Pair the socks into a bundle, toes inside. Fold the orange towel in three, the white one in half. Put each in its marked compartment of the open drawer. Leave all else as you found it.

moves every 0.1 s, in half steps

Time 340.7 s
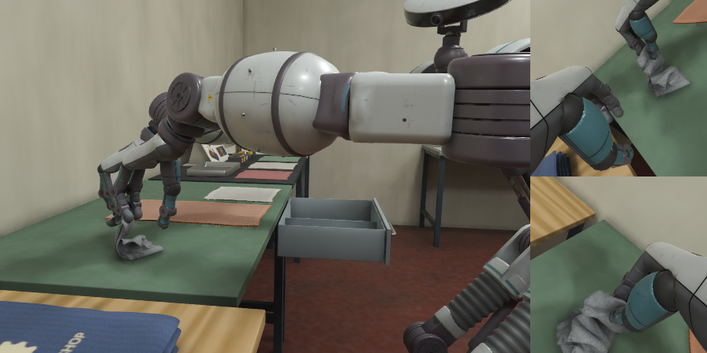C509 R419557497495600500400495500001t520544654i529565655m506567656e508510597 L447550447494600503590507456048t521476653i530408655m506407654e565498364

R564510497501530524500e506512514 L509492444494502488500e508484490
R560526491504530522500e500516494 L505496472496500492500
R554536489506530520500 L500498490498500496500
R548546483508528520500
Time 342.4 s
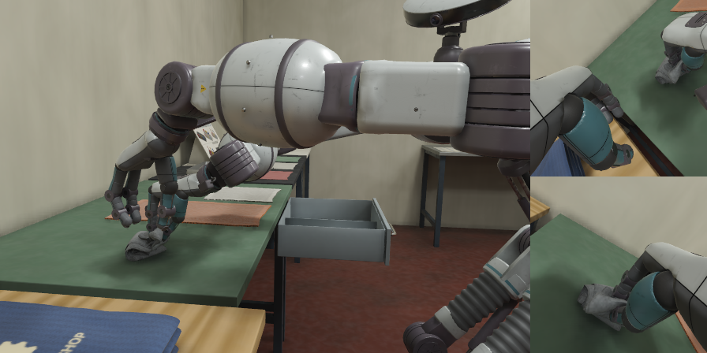C509 R441570492468594513413466535004t520546653i530568655m506572655e509521589 L448549439500600500589500455048t521476653i530408655m506407654e566496363

R518500492t501472500i499531499m500524499
R514502494t501470500i500530499m500518499
R508502496t500485500i500515499m500513499
Rt500496500
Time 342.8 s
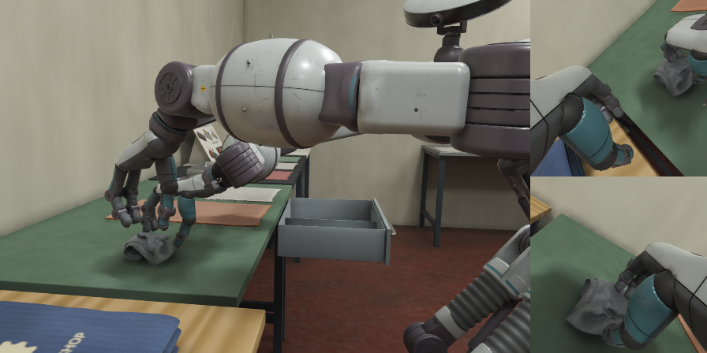C509 R443570491468594513413466535061t521516653i530599655m506596655e509522588 L448549439500600500589500455048t521476653i530408655m506407654e566496363

R502496500t500501500i500499500
R508482498
R514464496e496480502
R520444498500498498500e494466506
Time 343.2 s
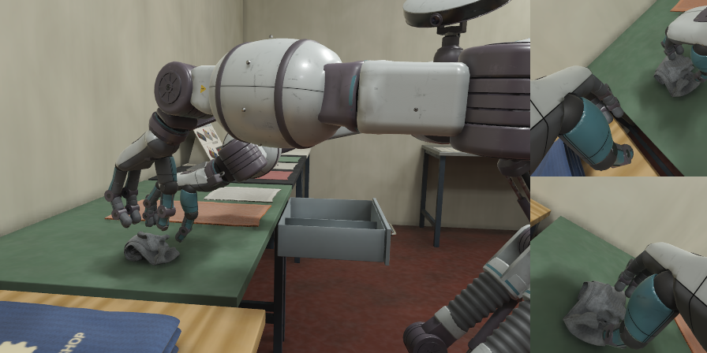C509 R445565491468594513413466535060t521518653i530598655m506598655e508520588 L448549439500600500589500455048t521476653i530408655m506407654e566496363

R522430508498494496500e497464526
R515436538496486490500e507468562
R504452568494480482500e518472598
R496470590494476478500e529476619
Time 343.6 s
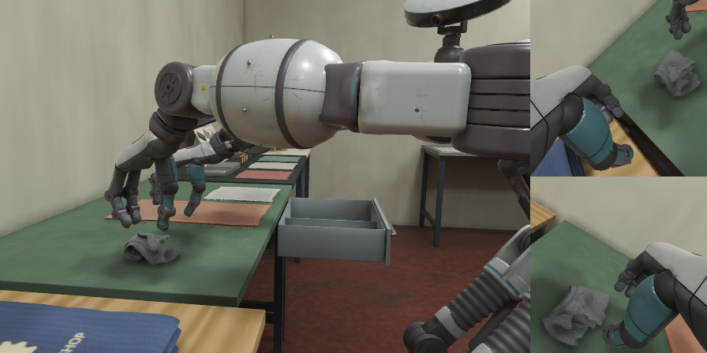C509 R448554500475597507407474526060t521518653i530598655m506598655e510513600 L448549439500600501589500455048t521476653i530408655m506407654e567496363

R492480596494474478500e537480619
R490484596494474478500e543484615
R488484594496474478500e546484605
R488486588496476478500e544484591
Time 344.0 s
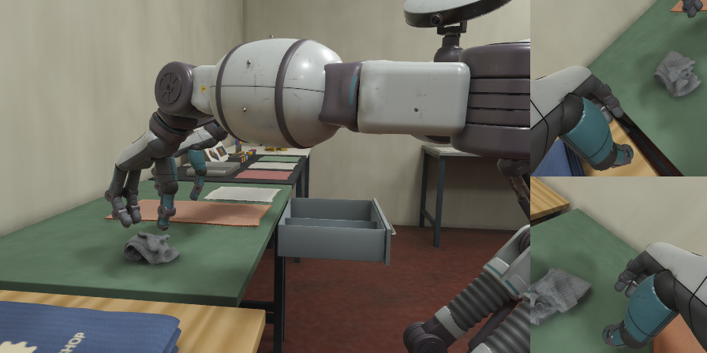C509 R447550519490599502401489508060t521518653i530598655m506598655e518509623 L448549439500600500589500455048t521476653i530408655m506407654e566496363

R488486580496478480500e540484575
R493490564498482484500e531490553
R495494546500488490500e523490539
R498498522500494494500
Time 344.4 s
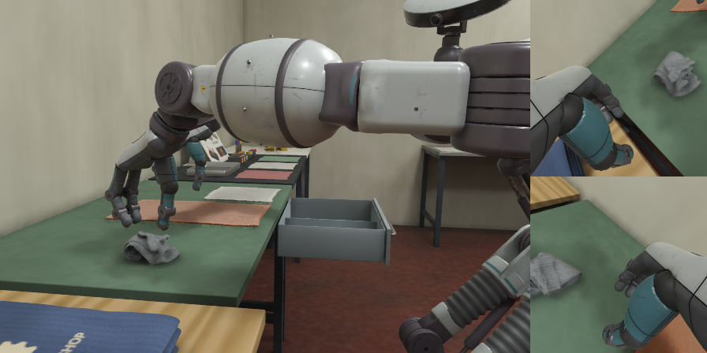C509 R446549531499600500400499497060t521518653i530598655m506598655e524506635 L448549439500600500589500455048t521476653i530408655m506407654e566496363

R498498508500498498500
hold
hold
hold
B499501493
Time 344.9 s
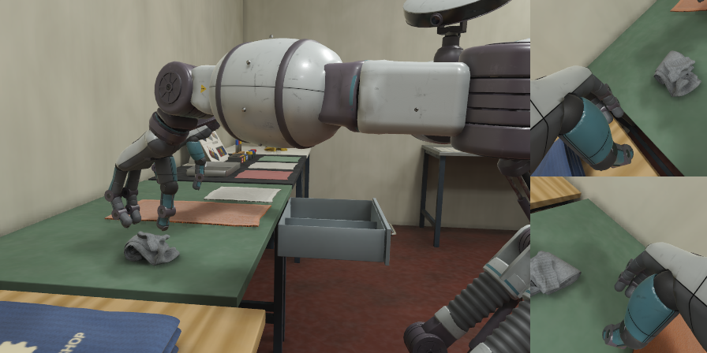C509 R446548531500600500400500496060t521518653i530598655m506598655e525506636 L448549439500600500589500455048t521476653i530408655m506407654e566496363

B498504481
B496507467
B495509454
B494511443
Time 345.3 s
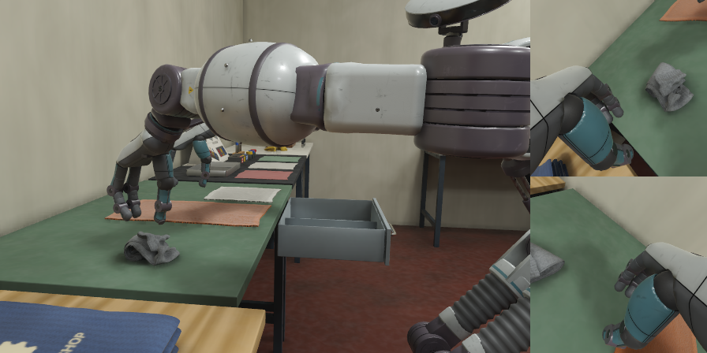C509 R449549546500600501400500505060t521518653i530598655m506598655e537506644 L444549454500600501585500448048t521476653i530408655m506407654e555496368

B493513434
B493515428
B492516424
B492516422
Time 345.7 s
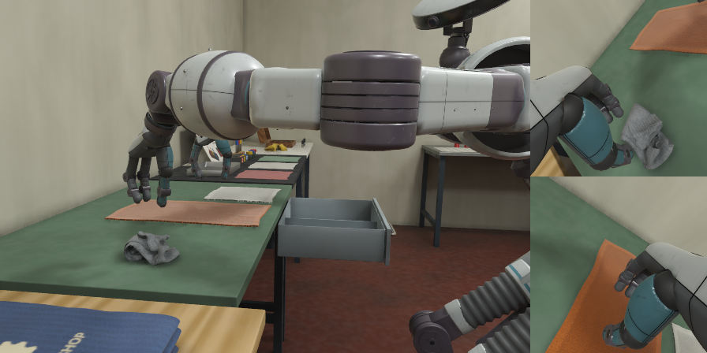C509 R462549580500600500403500525060t521518653i530598655m506598655e568506658 L438549491501600500573500432048t521476653i530408655m506407654e530496385

B492516423
B493515426
B494513433
B494511441
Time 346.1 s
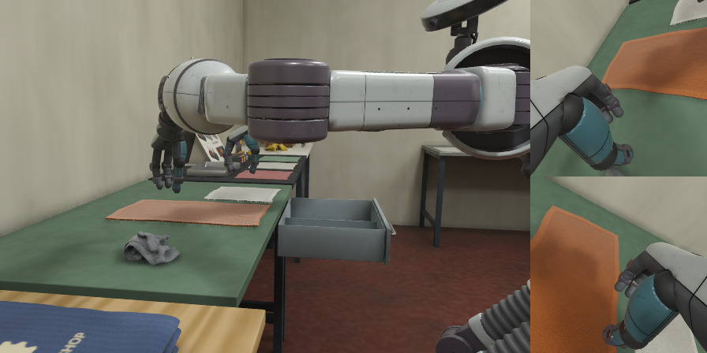C509 R483548613500600500411500545060t521518653i530598655m506598655e603506666 L441549531501600500557500418048t521476653i530408655m506407654e507496407

B495509452
L500500498 B496507464
B498505478
hold
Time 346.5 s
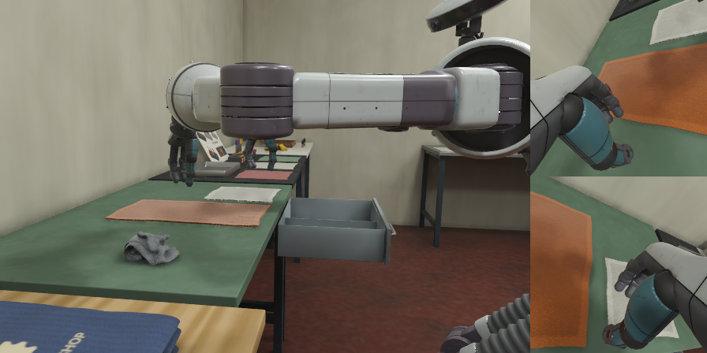C509 R496548628500600500416500555060t521518653i530598655m506598655e622506667 L445549551500600500547500412048t521476653i530408655m506407654e497496420

hold
hold
hold
hold
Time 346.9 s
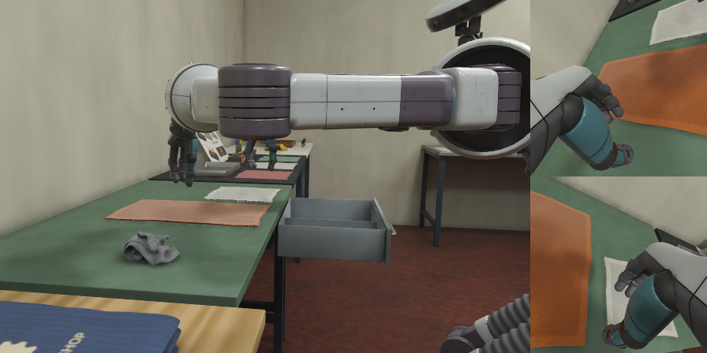C509 R496549628500600500416500555060t521518653i530598655m506598655e622506667 L445549551501600500547500412048t521476653i530408655m506407654e497496420

hold
hold
R496500500 L498502502t500501500i500499500
R480504500500496500500 L492504508500492500500t500504500i500496500m500496500
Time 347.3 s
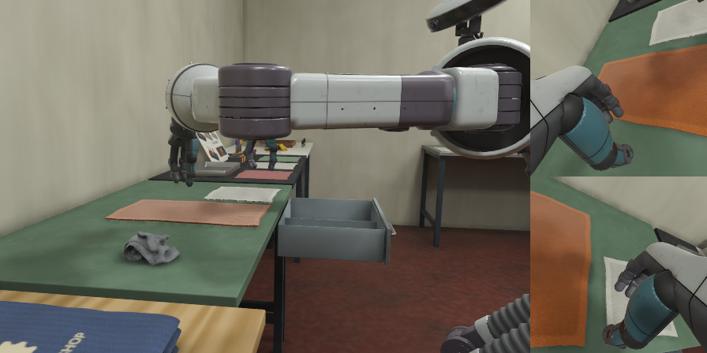C509 R496548628500600500416500555060t521518653i530598655m506598655e621506667 L445549551500600500547500412048t521476653i530407655m506407654e497496421

R460508501500494500500 L484506516500484500500t500506500i500494500m500494500
R436514503500490500500 L471512525500476500500
R418516504500486500500 L463516531500472500500i500498500m500498500
R406518502500484500500e435502469 L459518537500466500500
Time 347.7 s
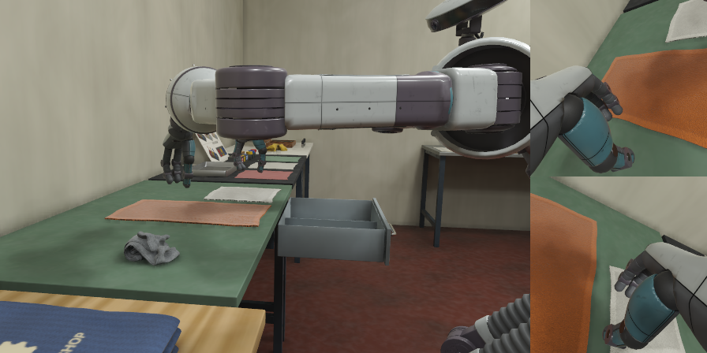C509 R484551628501600500413500549060t521518653i530598655m506598655e613508663 L440551556501600500560500420059t521482653i530402654m506402654e495497426

R400516502500484502500e431500464 L459518537500464502500
R400516502500484502500e431500460 L459516539500464502500
R402518502500484502500 L457516539500464502500
R400516502502484502500 L457516539500462502500e485498566
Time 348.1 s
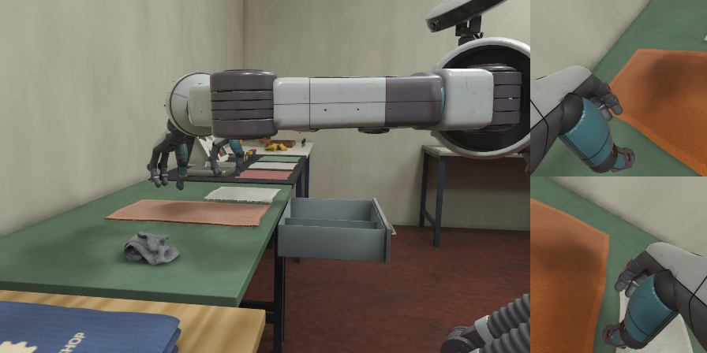C509 R463554628501600500408501538060t521518653i530598655m506598655e598508655 L431554564501600501578500438060t521482653i530402654m506402654e492498438

R400520502502484502500 L457520539498462502500e486502570
R400520502500484502500 L457518539498464502500e488502572
R400518504500484504500 L457518539500464502500e490504574
R404524504502484504500 L459522537500464502500e492506574
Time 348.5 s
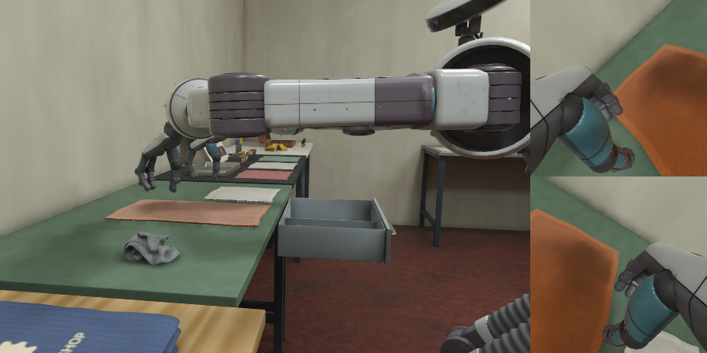C509 R442558628501600499404501527060t521518653i530598655m506598655e581509642 L422558572501600500592499461060t521482653i530402654m506402654e489498453

R410530502502486502500 L461530535500466502500
R424542500502488502500 L467542529500472502500
R438550501502490502500 L474552521500478502500
R464554501 L486554512498486502500
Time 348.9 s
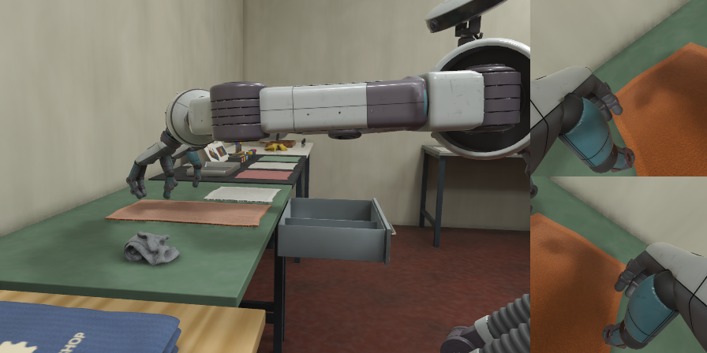C509 R426566628501600500402501518060t521518653i530598655m506598655e566511624 L415566578501600500598499481060t521482653i530402654m506402654e489502466

R484546500 L494544508
R496526502 L500526502
hold
R500500500500498502500
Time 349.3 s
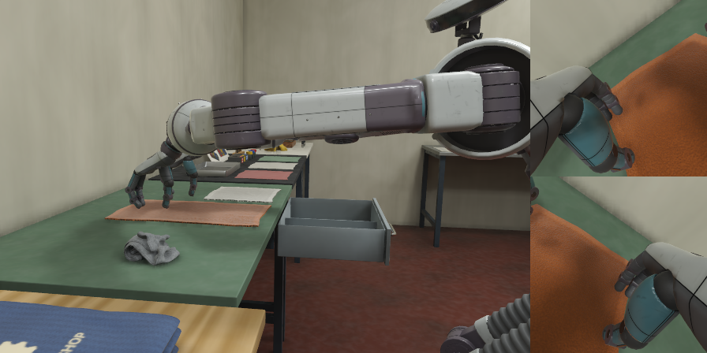C509 R424572629500600500402500517060t521518653i530598655m506598655e564513619 L415573579500600500599500483060t521482653i530402654m506402654e489505468

hold
R500502500500500500500
R500500500
hold
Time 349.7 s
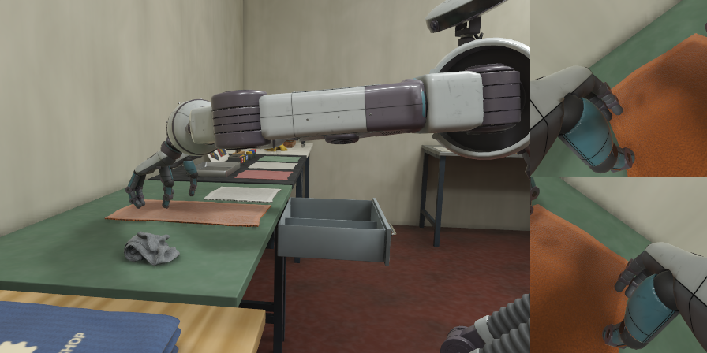C509 R424572629500600500401500517060t521518653i530598655m506598655e564514620 L415573579500600500599500483060t521482653i530402654m506402654e489505468

R500500500 L500502500
R500510500 L504512500e500498500
R502522498 L506526500502500500500
R502530498 L508532500
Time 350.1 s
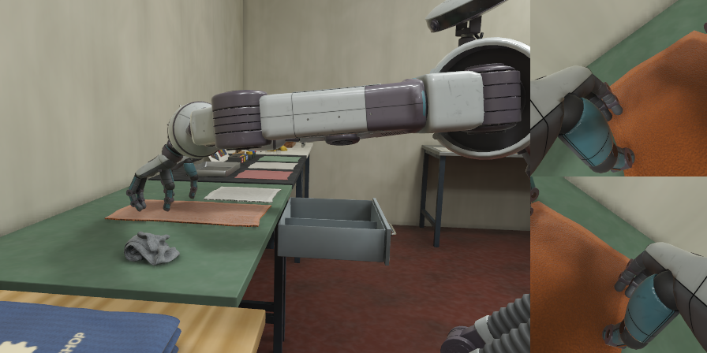C509 R424575628500600500401500517060t521518653i530598655m506598655e564515619 L416576579500600500599500483060t521482653i530402654m506402654e489505468

R500528500 L506534500
R500524500 L504526500
R500518500 L502520500
R500510500
